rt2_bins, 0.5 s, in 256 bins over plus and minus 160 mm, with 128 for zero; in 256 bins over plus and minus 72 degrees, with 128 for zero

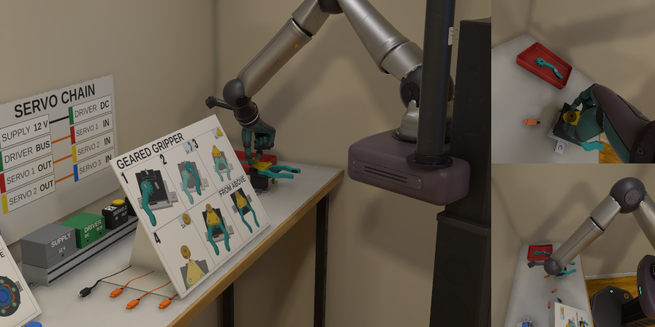R 588 33 84, 0 0 -100, 32 -95 0, 18, tips 15 24 124, 15 70 126, 7 44 69, -10 41 61, -21 39 55. Base. Camera -795 1275 650, 72 -63 -30, -66 -75 -1

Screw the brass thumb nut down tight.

0 128 129 128 129 128 227 205 128 128 128 128 128 128 128 128 130 128 128 130 128 128 130 128 128 128
